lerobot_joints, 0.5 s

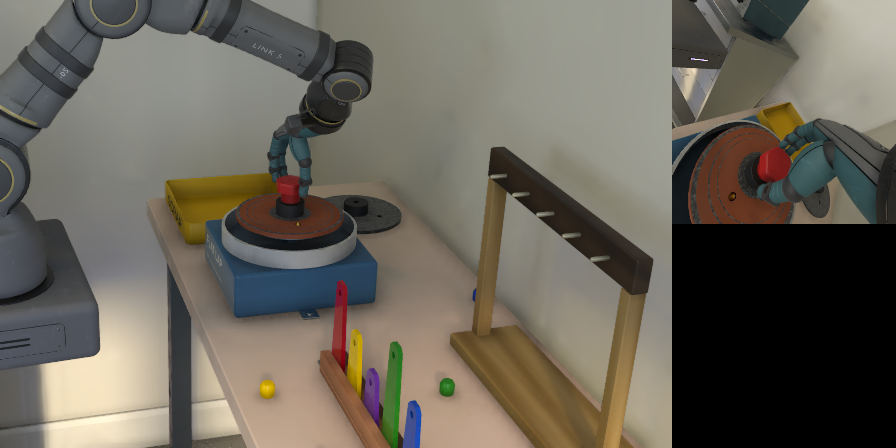R joints 5 30 -4 84 36 83 -122, 477 35 158, 0 0 -100, -22 98 0, 51, tips 13 7 105, 18 71 106, 3 70 106. Torso joints 544. Base. Camera -46 -1359 742, 36 84 -40, 93 -37 5
{"j1.pos": 5.2, "j2.pos": 30.3, "j3.pos": -4.0, "j4.pos": 84.2, "j5.pos": 36.3, "j6.pos": 82.9, "j7.pos": -121.8, "grip.pos": 64, "thumb_x.pos": 13.0, "thumb_y.pos": 6.9, "thumb_z.pos": 104.7, "index_x.pos": 17.9, "index_y.pos": 71.5, "index_z.pos": 105.5, "middle_x.pos": 3.4, "middle_y.pos": 70.5, "middle_z.pos": 105.8, "t1.pos": 544.2, "forward.pos": 0.0, "left.pos": 0.0, "turn_left.pos": 0.0}

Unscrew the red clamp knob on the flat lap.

{"j1.pos": -3.1, "j2.pos": 6.5, "j3.pos": -9.4, "j4.pos": 117.6, "j5.pos": 45.1, "j6.pos": 34.9, "j7.pos": -73.1, "grip.pos": 62, "thumb_x.pos": 13.0, "thumb_y.pos": 8.0, "thumb_z.pos": 104.7, "index_x.pos": 17.7, "index_y.pos": 71.1, "index_z.pos": 105.5, "middle_x.pos": 3.4, "middle_y.pos": 70.7, "middle_z.pos": 105.8, "t1.pos": 544.4, "forward.pos": 0.0, "left.pos": 0.0, "turn_left.pos": 0.0}
